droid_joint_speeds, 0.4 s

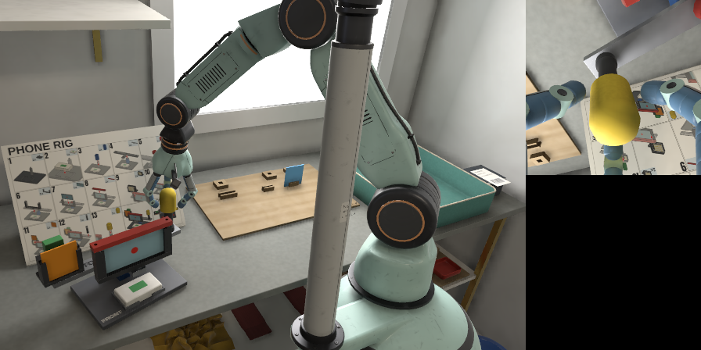R joints -38 27 105 -11 35 -1, 421 312 188, 16 6 -98, 68 72 16, 53, tips 0 -35 146, 30 17 146, -30 17 146. Torso joints 308. Base. Camera -469 579 772, 75 -45 -48, -47 -88 8

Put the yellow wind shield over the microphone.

[0.01, -0.37, 0.19, 0.09, 0.04, -0.06, 0.30, 0.000, -0.059, 0.000, 0.051, 0.029, 0.000, -0.053, 0.030, 0.000, 0.000, 0.000, 0.000, 0.000]
